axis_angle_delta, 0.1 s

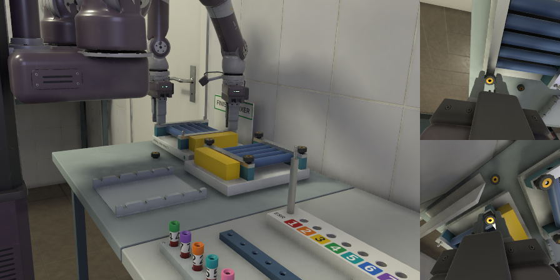R 501 81 85, 0 0 -100, -36 -93 0, 25. L 333 244 86, 0 -1 -100, -2 -100 1, 25. Base. Camera -159 -872 339, 51 82 -25, 86 -52 3

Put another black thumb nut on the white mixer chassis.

right position: 0.0 0.1 0.0; rotation: 0.01 0.00 -1.00 29.0; gripper: 0.0
left position: 0.0 0.0 -0.1; rotation: 0.00 -0.02 -1.00 28.5; gripper: 0.0
base: 0.0 0.0 0.0
